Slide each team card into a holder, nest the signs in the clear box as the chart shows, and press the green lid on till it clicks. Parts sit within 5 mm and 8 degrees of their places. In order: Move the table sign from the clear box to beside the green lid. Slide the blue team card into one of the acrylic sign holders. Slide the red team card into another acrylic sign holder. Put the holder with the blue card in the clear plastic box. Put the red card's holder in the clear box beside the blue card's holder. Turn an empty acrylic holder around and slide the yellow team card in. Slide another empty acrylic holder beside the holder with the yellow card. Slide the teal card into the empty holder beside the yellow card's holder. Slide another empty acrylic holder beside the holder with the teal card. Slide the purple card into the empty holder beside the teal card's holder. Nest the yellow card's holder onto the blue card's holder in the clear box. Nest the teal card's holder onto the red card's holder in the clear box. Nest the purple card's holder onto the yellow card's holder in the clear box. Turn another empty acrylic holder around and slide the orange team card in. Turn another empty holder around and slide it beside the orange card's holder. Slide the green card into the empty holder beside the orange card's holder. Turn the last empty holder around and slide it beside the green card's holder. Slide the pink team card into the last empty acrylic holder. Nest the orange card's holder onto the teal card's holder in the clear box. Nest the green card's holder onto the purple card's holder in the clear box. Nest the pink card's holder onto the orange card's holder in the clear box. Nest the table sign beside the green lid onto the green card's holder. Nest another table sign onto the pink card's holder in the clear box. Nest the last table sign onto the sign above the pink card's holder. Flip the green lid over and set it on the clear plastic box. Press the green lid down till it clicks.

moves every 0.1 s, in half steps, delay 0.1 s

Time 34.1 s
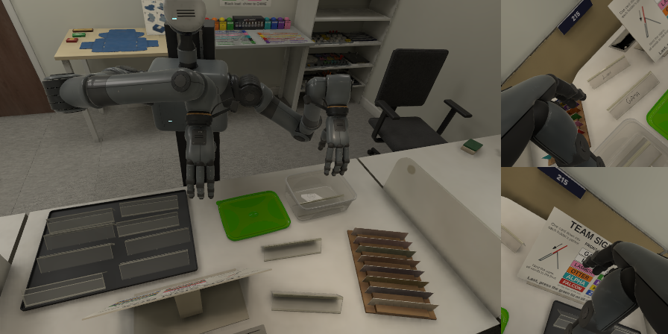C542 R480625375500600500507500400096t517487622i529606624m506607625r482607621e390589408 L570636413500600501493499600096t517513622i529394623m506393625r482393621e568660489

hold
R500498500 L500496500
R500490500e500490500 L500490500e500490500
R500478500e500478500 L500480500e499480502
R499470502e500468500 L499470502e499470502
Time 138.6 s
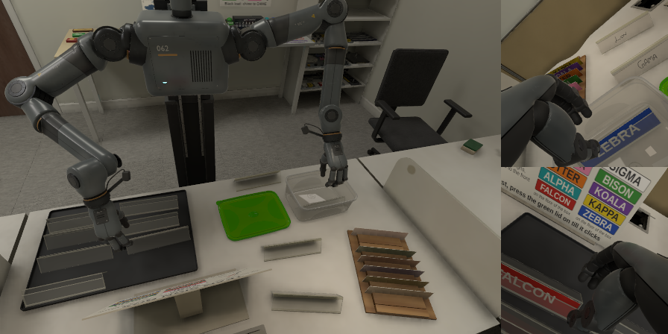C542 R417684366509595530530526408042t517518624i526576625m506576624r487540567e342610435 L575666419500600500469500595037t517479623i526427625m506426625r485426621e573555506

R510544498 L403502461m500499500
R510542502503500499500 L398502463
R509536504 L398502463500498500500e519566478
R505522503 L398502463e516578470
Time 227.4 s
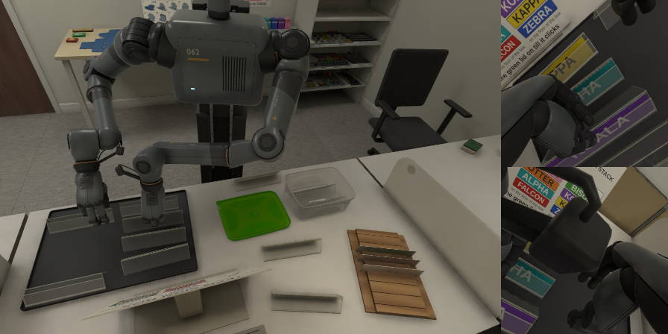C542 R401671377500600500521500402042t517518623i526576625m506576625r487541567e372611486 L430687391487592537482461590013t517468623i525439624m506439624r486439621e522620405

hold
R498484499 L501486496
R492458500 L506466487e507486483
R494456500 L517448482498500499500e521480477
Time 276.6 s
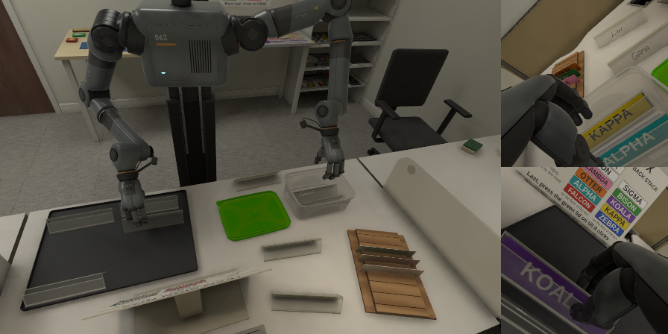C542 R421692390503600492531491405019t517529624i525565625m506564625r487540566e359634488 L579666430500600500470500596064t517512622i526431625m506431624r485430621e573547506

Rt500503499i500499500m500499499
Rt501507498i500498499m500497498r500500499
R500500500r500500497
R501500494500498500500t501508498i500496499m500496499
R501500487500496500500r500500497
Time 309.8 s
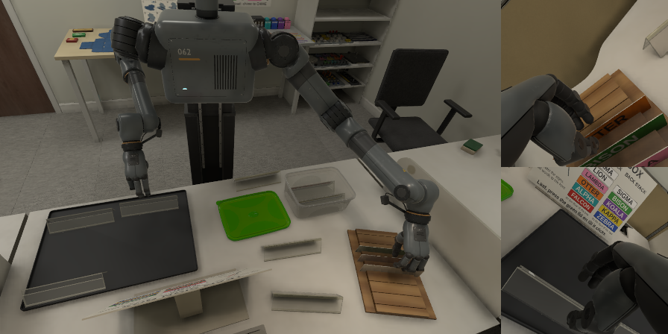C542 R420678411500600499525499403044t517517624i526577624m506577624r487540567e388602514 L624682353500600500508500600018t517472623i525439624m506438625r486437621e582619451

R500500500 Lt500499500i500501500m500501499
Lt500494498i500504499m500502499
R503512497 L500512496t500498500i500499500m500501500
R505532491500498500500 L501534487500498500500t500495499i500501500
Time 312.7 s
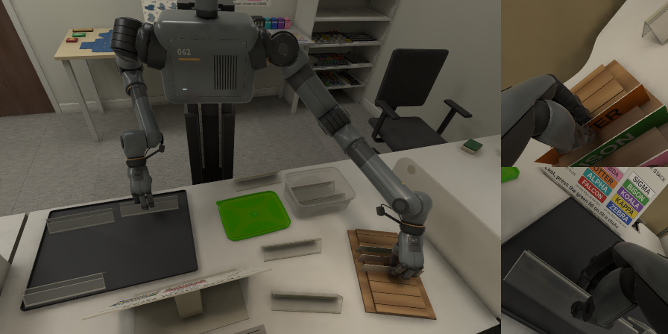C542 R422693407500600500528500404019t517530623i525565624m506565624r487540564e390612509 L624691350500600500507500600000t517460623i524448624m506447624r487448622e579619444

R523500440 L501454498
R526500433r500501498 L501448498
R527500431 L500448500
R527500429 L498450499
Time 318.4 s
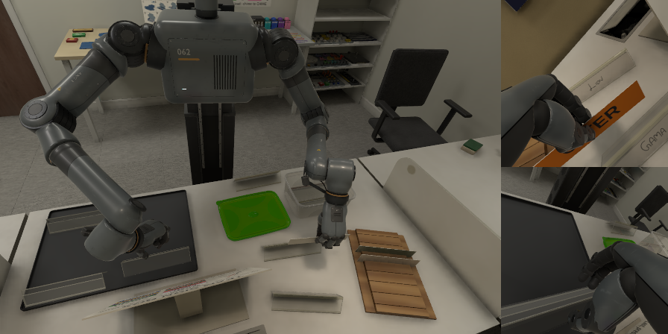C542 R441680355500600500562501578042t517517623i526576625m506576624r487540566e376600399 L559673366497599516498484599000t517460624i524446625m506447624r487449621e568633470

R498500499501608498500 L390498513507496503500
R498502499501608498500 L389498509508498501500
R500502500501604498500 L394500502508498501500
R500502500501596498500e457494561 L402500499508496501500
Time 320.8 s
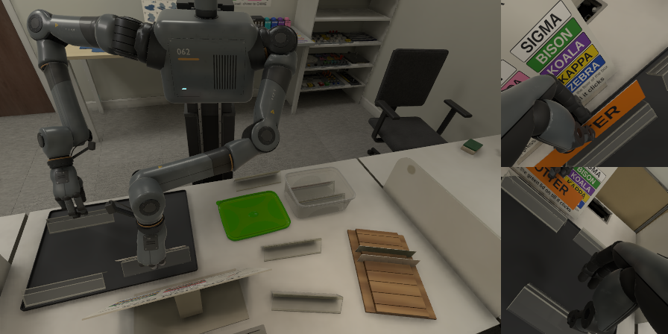C542 R373677390500600500533500406042t517517623i526576625m506576624r487540566e350573481 L443675349488590542485456589000t517460624i524446625m506447624r487449621e516616409

R475500516e521528547
R491500507e510516519
Re501502503
hold
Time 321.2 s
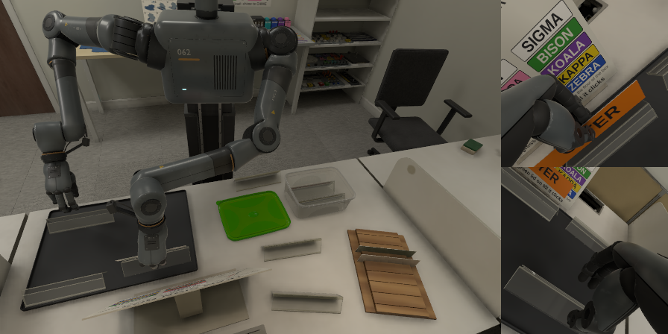C542 R368677392500600499530500405042t517517623i526576625m506576624r487540566e353577487 L443675349488590542485457589000t517460624i524446625m506447624r487449621e517616409

hold
L497512520494498500500e516508504
L492526538487498499500e529516509
L495528528489498500500e521514508
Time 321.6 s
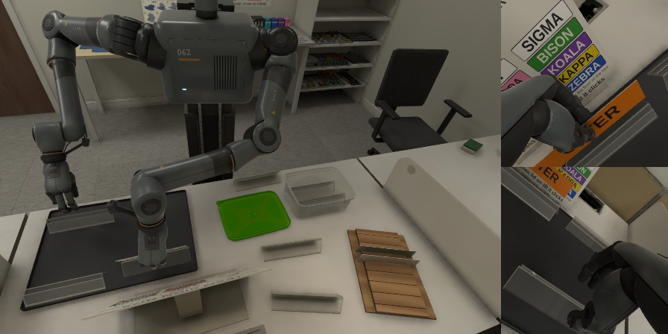C542 R368677392500600500530500405042t517517623i526576625m506576624r487540566e353577486 L442677351487591539485460590000t517460624i524446625m506447624r487449621e520618410

L501522509
L501516496
L500514496
L501510496
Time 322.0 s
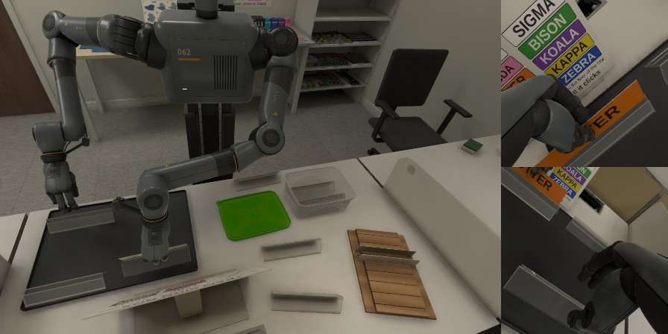C542 R368677392500600500530500405042t517517623i526576625m506576624r487540566e353577486 L442681353487592536484462591000t517460624i524446625m506447624r487449621e520619410

L502508501
L501508503
L499508502e500492494
L499510504e504488489
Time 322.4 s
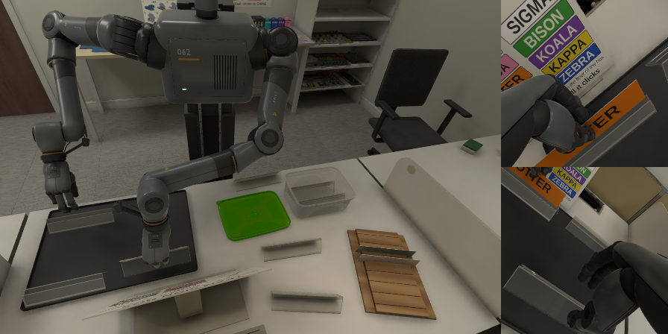C542 R369677392500600500530500405042t517517623i526576625m506576624r487540566e353577486 L442683353487592536484462591000t517460624i524446625m506447624r487449621e520619410

L499510504e504492491
L500510506
L499508508
L498508510
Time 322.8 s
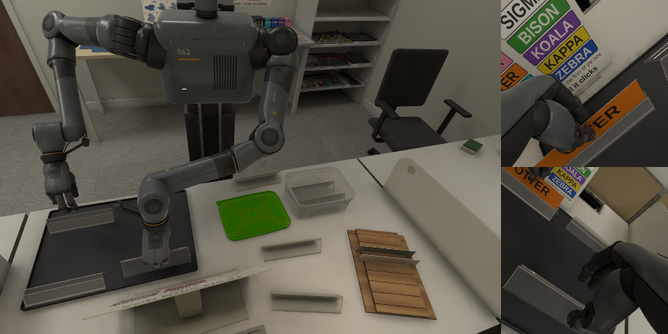C542 R368677392500600500530500405042t517517623i526576625m506576624r487540566e353577486 L442686354487592536484462591000t517460624i524446625m506447624r487449621e521618410

L496506509
L497502507
hold
hold
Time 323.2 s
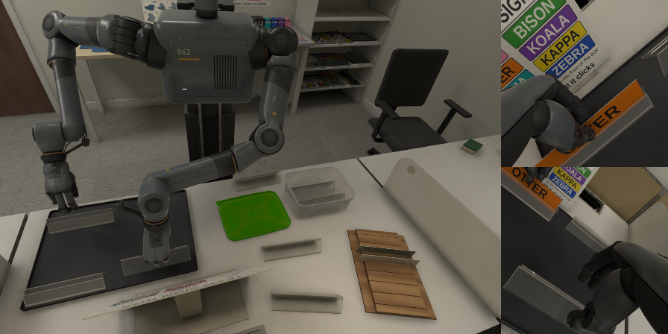C542 R368677392500600500530500405042t517517623i526576625m506576624r487540566e353577486 L441686356487592536484462591000t517460624i524446625m506447624r487449621e521619410

hold
R505522491501500498500 Lt501495498i500504498m500501499r500501500
R509546482 L500498500t500499500i500501500m500501500r500501500
R506554483 L501496498t500501500i500499500m500499500r500499500
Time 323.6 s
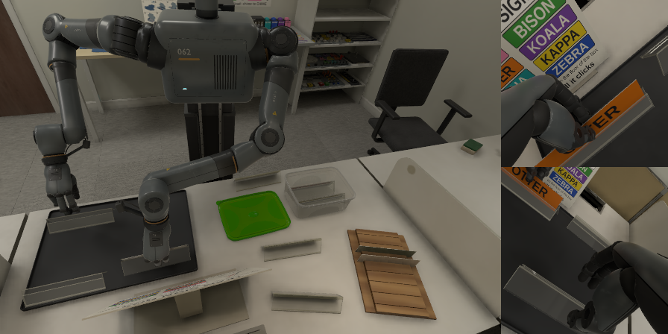C542 R369682391500600500530500405042t517517623i526576625m506576624r487540566e352582484 L441686356487592536484462591000t517461624i524446625m506447624r487449621e521619410

R506550490 Lt500501500i500498500m500498500r500498500
R506544496 L500496500t500502500i500498500m500497500r500497500
R503536499 L502494501t500503500i500497500m500496500r500497500
R500522500 L510480495t500507500i501492500m500492501r499490500
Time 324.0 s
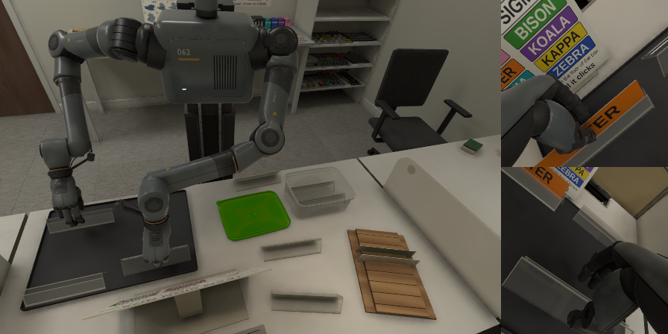C542 R370692389500600500530500405042t517517623i526576625m506576624r487540566e354591483 L441685356487592536484462591003t517463624i524443625m506444624r487447621e521619410

L525470490498502499500r499492500
L557474503496504499500i500496500r499493500
R502498501 L587484519494504498500
L603488527494504498500i500500499e609510523
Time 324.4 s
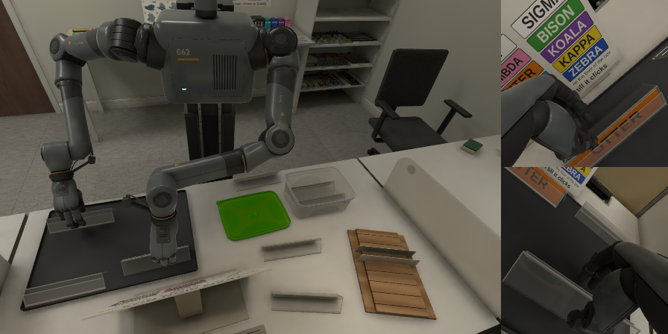C542 R370693389500600500530500405042t517517623i526576625m506576624r487540566e354592482 L452680356488594533486465593015t517469624i525437625m506437625r486438621e534620411

L607488528494504498500e610502527
L606490526494504498500e604500536
L605492528494506498500e601496543
L605490528494506498500e598488546
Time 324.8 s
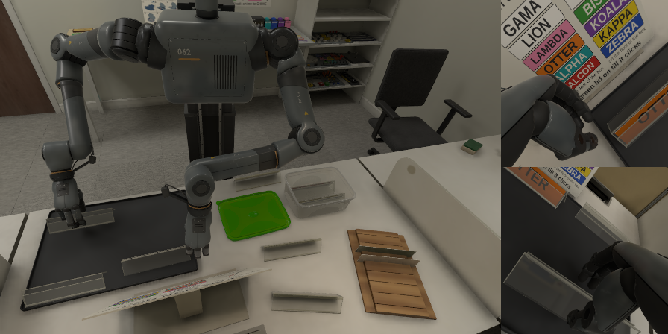C542 R370693389500600500530500405042t517517623i526576625m506576624r487540566e354592483 L475678361490595528489471595015t517469624i525437624m506437625r486437621e557620419

L605490528494506498500e592480551
L606490526493506497500e588474555
L605490523493504497500e583468558
L605492521494504498500e578460560
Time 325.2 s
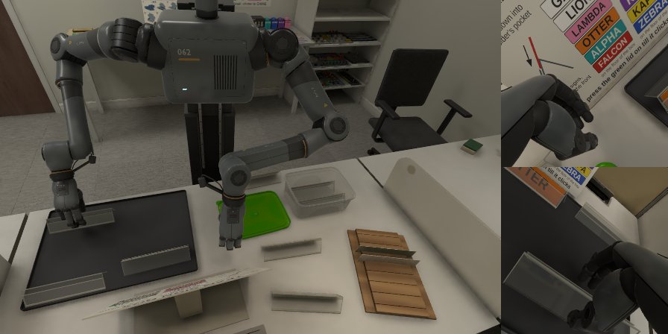C542 R370693389500600500530500405042t517517623i526576625m506576624r487540566e354592483 L498676367493597523492477597015t517469624i525437624m506437625r486437621e576615431

L604494519494504498500
L608496516494504498500
L608496514494506498500
L608496510494506498500
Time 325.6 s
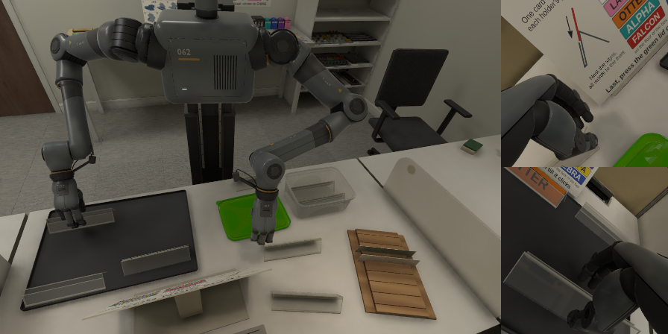C542 R370693389500600500530500405042t517517623i526576625m506576624r487540566e354592483 L521675370495598519495481598015t517469624i525437624m506437625r486437621e590604445

L607498507494504498500e542438553
L608500503494504498500e534436545
L608502499494504498500e527438541
L609502495494504498500
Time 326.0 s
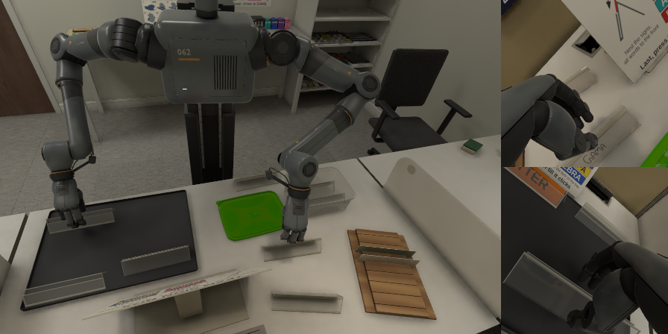C542 R370693389500600500530500405042t517517623i526576625m506576624r487540566e354592483 L545675370497599514498486599015t517469624i525437624m506437625r486437621e598591455

L608504492494502500500
L609506491494502500500
L608508488494504498500
L606508485494504498500
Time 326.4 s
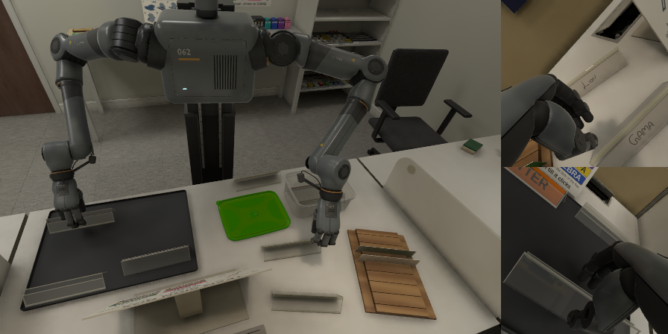C542 R370693389500600500530500405042t517517623i526576625m506576624r487540566e354592483 L568677368498599510501490599015t517469624i525437624m506437625r486437621e601582460

L605508485494502498500
L606508485494502498500
L608508486494504498500
L608506486494504498500
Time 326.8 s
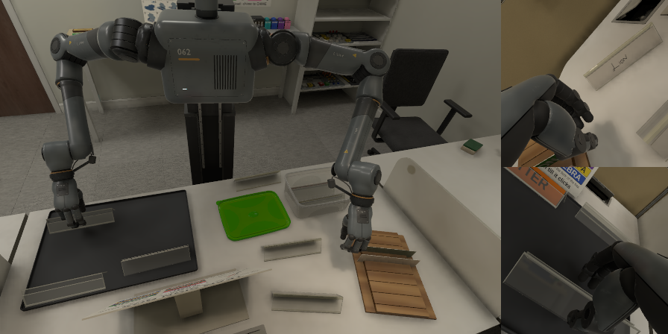C542 R370693389500600500530500405042t517517623i526576625m506576624r487540566e354592483 L591679365499600507503493600015t517469624i525437624m506437625r486437621e601578460

L606506485494502498500
L602506486494502498500
L598506486495502496500e496508473
L590506488495502496500e495534485
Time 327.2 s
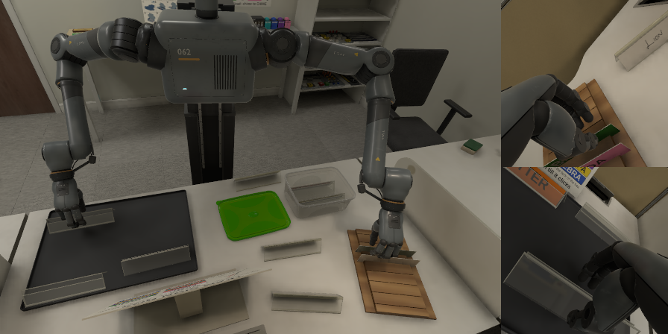C542 R370693389500600500530500405042t517517623i526576625m506576624r487540566e354592483 L613680361500600502505498600015t517469624i525437624m506437625r486437621e600577453

L582508493496502499500
L555506498
L522502498
hold
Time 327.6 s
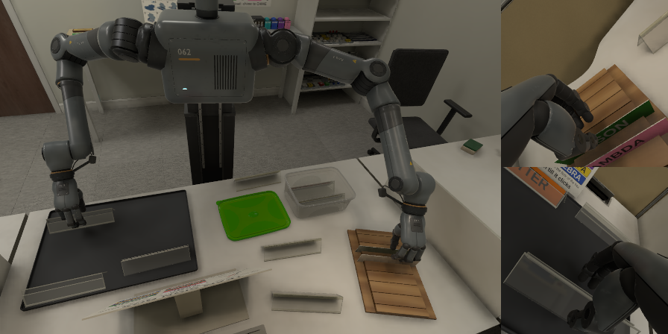C542 R370693389500600500530500405042t517517623i526576625m506576624r487540566e354592483 L625682360499600501507499600015t517469624i525437624m506437625r486437621e599584452

hold
Rt500502500i500499500m500499500
Rt500506500i500495500m500495500
hold
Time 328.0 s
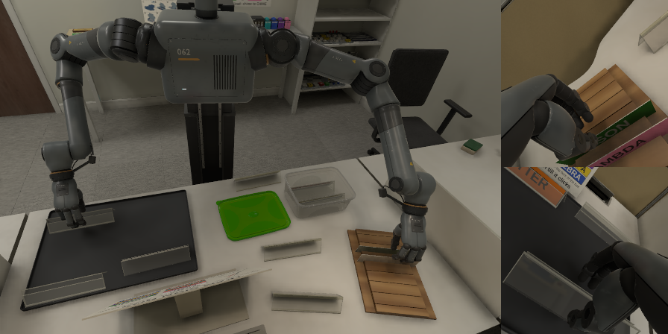C542 R370693389500600500530500405039t517520623i526575625m506574624r487540566e354592483 L625682360500600501507499600015t517469624i525437624m506437625r486437621e599583452

Rt500504500i500495500m500495500
Rt500504500i500496500m500495500
Ri500496500m500495500
Rt500504500i500496500m500495500
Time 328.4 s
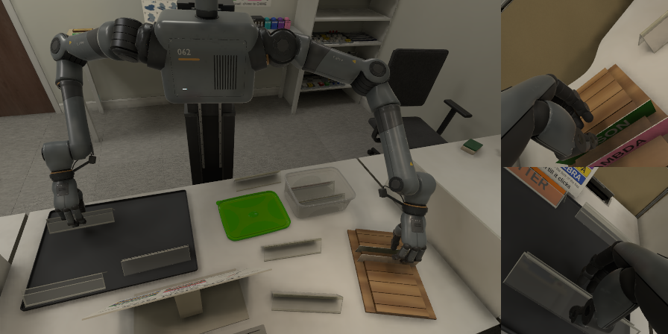C542 R370693389500600500530500405027t517525623i525569625m506568624r487540566e354592483 L624682360500600501507499600015t517469624i525437624m506437625r486437621e599583452

Rt500504500i500496500m500495500
Rt500504500i500495500m500500501
Rt500499500i500495500m500501500
Rt500502499i500500499m500498499
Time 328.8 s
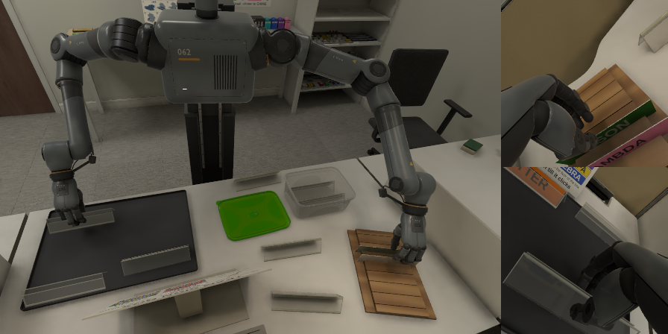C542 R370693389500600500530500405023t516525624i525564625m506566625r487540566e354592483 L625682360500600501507499600015t517469624i525437624m506437625r486437621e599583452

Rt501507498i500498499m500495498r500500499
Rt501509498r500500498 L500502500
R520500499r500500497 L498518499498502499500
R545500500t501507499r500500497 L496542499498504499500
R564500501 L498552499
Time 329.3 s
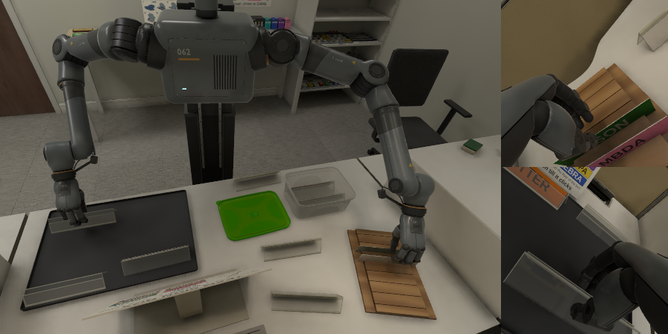C542 R375693389500600500530500405021t517527623i525565624m506565624r487540563e356595485 L624686359500600500508500600015t517469624i525437624m506437625r486437621e598587451

R569500503r500501498 L500544500
R570500501 L502528501
R570500501500502500500
R569500503
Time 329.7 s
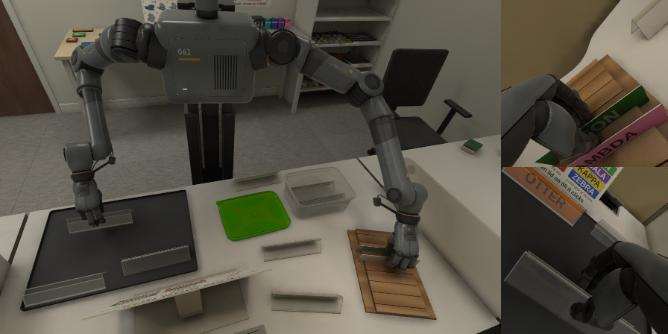C542 R390693390500600500529500404021t517528623i525565625m506565624r487541561e365606491 L624692359500600500508500600015t517469624i525437624m506437625r486437621e596592449

R569500503
R570500501
R570500501
R570500501
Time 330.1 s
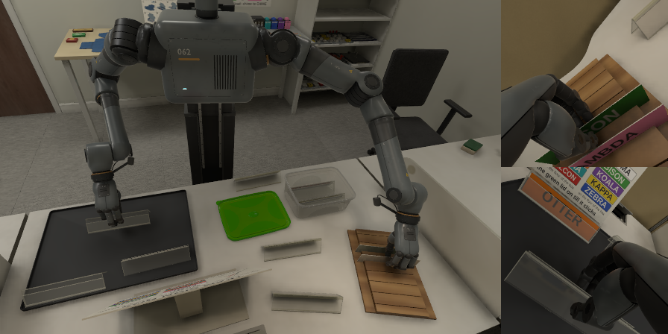C542 R405693390500600500529500404020t517528623i525565625m506565624r487541561e374615493 L624692359500600500508500600015t517469624i525437624m506437625r486437621e597592449

R568500501
R570500501
R570498501500502500500
R568498503
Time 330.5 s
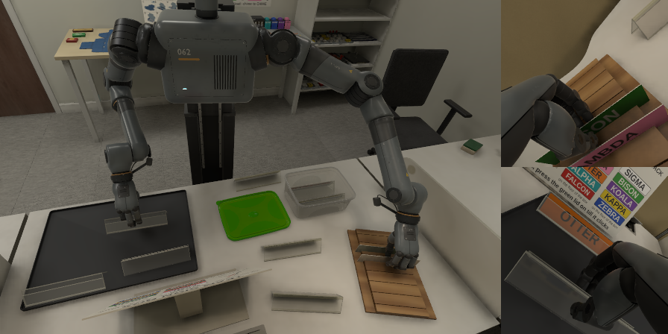C542 R420693390500600500528500404020t517528623i525565624m506564624r487541561e385623495 L624692359500600500508500600015t517469624i525437624m506437625r486437621e597592449

R564500501t500506499i500496499
R542500501500478500500
R519502501500448500500
R502502501501430498500
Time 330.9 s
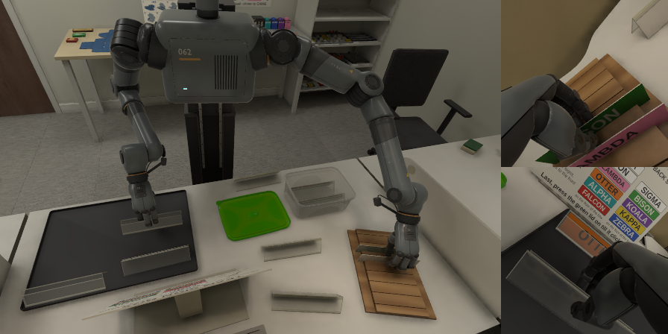C542 R430693391499600500544500410018t517529623i525564624m506563624r487541561e381624489 L625692359500600500508500600015t517469624i525437624m506437625r486437621e597592449

R497502501501426498500
R497502501501424498500e382424373 L498500499
R499502502500424500500
R499502502500426500500t498505498i500496499m500498500
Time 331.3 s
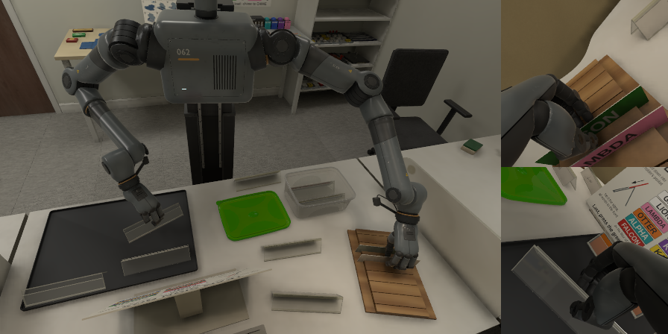C542 R430693391500600499585500447018t518529624i525565624m506562624r487541561e356609464 L624692359500600500509500600015t517469624i525437624m506437625r486437621e597592449

R494504500502426501500
R490504498502426501500e482440379
R492504499502428501500e501474415
R497504503500426500500t496506499
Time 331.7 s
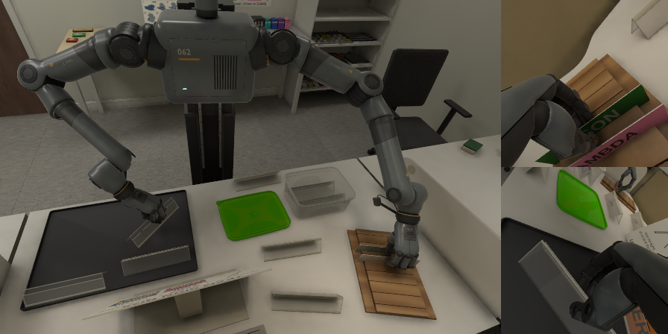C542 R429693391500600499600500498019t519528623i525566625m506561624r487541561e351597439 L624692359500600500508500600015t517469624i525437624m506437625r486437621e597592449

R497504501500424500500
R498504499502424501500
R498504499502424501500
R496504499502424501500
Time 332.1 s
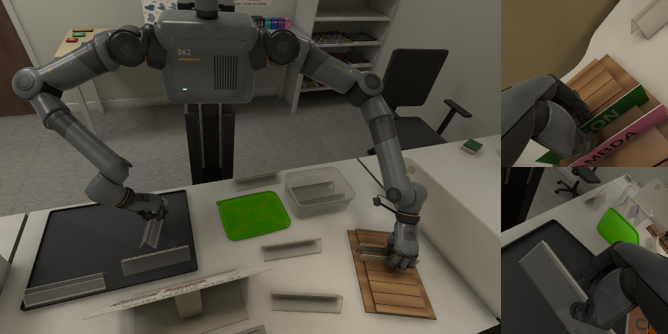C542 R429692391500600499586500551019t517528623i525566625m506561624r487541561e355601428 L624692359500600500508500600015t517469624i525437624m506437625r486437621e597592449

R497504501502424501500
R497504501500424500500
R498504499500424500500
R498504499499424502500
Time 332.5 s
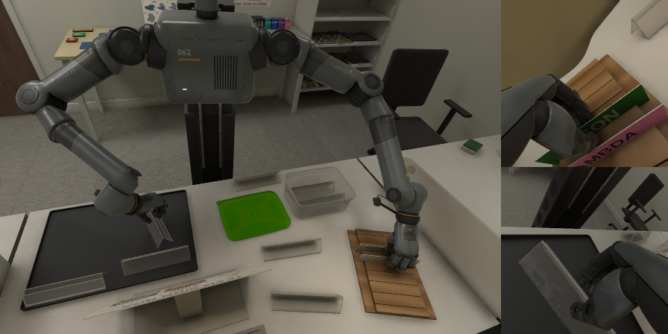C542 R429692391501600500547500588019t517528623i525566625m506561624r487541561e362605419 L624692359500600500508500600015t517469624i525437624m506437625r486437621e597592449

R498504499499424502500
R498504499500426500500
R498504499500426500500
R498504499499426502500
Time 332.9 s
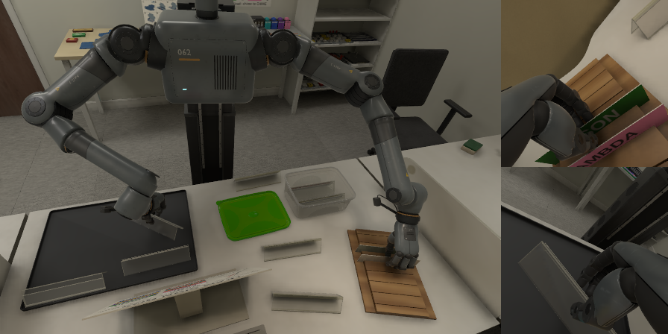C542 R429692391501600500493500600019t517528623i525566625m506561624r487541561e369608411 L624692359500600500508500600015t517469624i525437624m506437625r486437621e597592449

R498504499499426502500
R504504484500448500500
R513504462500476500500
R518504447
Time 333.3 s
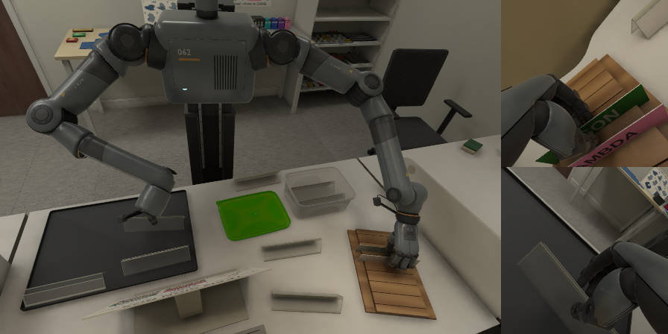C542 R430692387500600500458500591019t515528623i525565624m506562624r487541561e375609405 L624692359500600500508500600015t517469624i525437624m506437625r486437621e597592449

R519504439t499505499m500497499
R519504439
R519504445
R513504462t503505499m500496498
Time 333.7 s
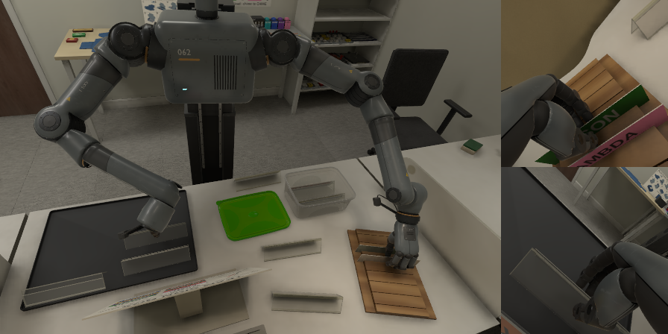C542 R434692375500600500457500590018t513529623i525564624m506563624r487541561e383610399 L624692359500600500508500600015t517469624i525437624m506437625r486437621e597592449

hold
R500504496
hold
R500500500500500500500
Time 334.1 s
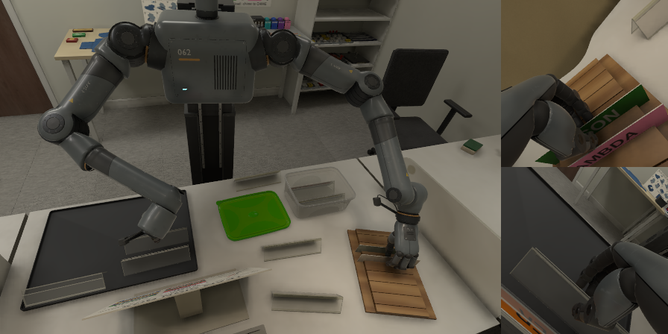C542 R435692373500600500457500590018t514528623i525564624m506562624r487541561e385610398 L624692359500600500508500600015t517469624i525437624m506437625r486437621e597592449

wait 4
R500500500500500500500
Rt503506499i500498500
hold
hold
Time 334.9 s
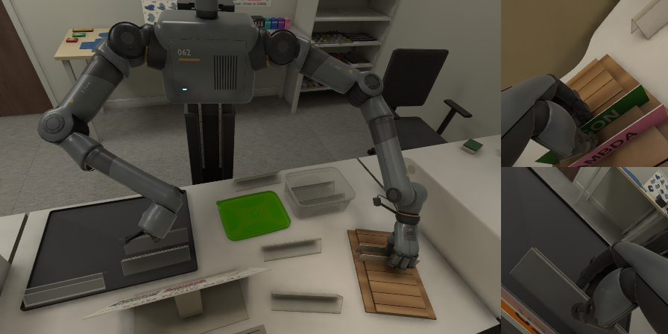C542 R436692373500600500457500590017t516529623i525564625m506561623r487541561e385610398 L624692359500600500508500600015t517469624i525437624m506437625r486437621e597592449

Rt501503500m500499500 Lt500495500i500503500m500505500r500504500
Rt499500500i500499500m500499500 Lt500494500i500504500r500505500
Rt499499500i500501500m500501500 Lt500494500i500504500m500505500r500505500
Rt499498500i500502500m500502500 Lt500494500i500504500m500506500r500505500
Rt500497500i500503500m500503500 Lt500495500i500504500m500505500r500505500
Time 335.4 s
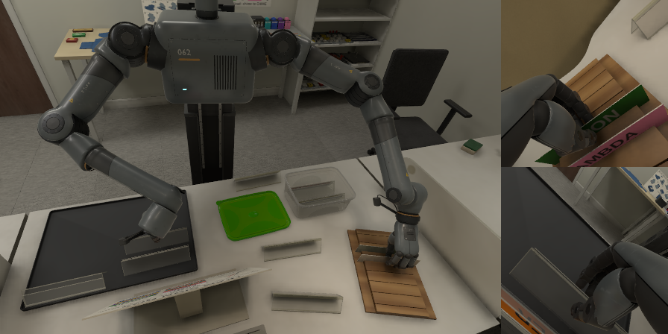C542 R435692373500600500457500590019t516528624i525565625m506562623r487541561e385610398 L624692359500600500508500600005t517463624i525441624m506443625r486442621e597592449

Rt500497500i500503500m500503500 Lt500495499i500504500m500505499r500505500
Rt501493500i501507500m500509501r500500502 Lt500499499i500505500m500501499r500504500
Rt501492500i501509500m500511501r500499503 Li500505500r500501500
Rm500509501r500499504 Lt501494498i500501499m500502499r500501499
